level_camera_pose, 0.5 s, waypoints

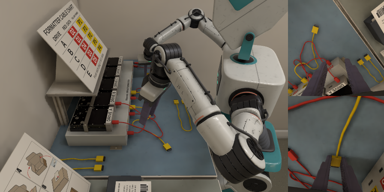R 18 705 1185, -4 91 40, -100 0 -8, 23. L 4 511 570, -22 97 14, -53 0 -85, 44. Base. Camera 722, -1 60 80, 100 1 0
R505676546496591540400500492023 L501628392478597514447500415044 B500500500

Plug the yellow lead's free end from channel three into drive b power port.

R503664540492591540402500481000
